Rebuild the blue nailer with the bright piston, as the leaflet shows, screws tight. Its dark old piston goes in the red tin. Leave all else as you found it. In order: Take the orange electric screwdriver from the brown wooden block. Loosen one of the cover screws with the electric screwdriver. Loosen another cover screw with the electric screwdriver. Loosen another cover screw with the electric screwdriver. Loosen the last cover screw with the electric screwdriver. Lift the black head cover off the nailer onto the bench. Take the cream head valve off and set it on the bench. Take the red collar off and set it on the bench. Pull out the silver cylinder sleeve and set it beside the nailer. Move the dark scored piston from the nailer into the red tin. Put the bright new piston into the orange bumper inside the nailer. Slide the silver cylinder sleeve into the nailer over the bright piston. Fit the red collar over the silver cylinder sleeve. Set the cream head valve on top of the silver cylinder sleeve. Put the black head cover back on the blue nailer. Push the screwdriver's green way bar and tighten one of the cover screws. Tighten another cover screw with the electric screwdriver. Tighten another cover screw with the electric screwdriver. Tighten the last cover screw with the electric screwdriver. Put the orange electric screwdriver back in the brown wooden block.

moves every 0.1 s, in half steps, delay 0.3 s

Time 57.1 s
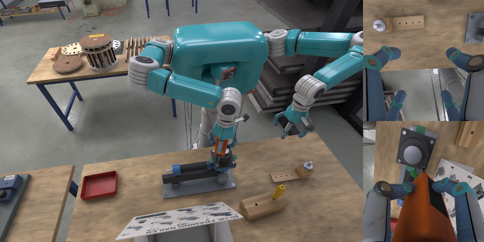C547 R530655357499600500464499407035t500477622i524500622m500525622r476500622e464589383 L602661379500600500434500425085t500550624i549500623m500451623r451500623e663593416

hold
hold
hold
hold
hold
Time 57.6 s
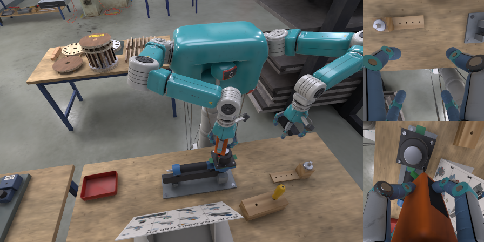C547 R530654357499600499464499407035t500477622i524500622m500525622r476500622e464590383 L602661379500600500434500425085t500550624i549500623m500451623r451500623e663593416

hold
hold
hold
hold
hold
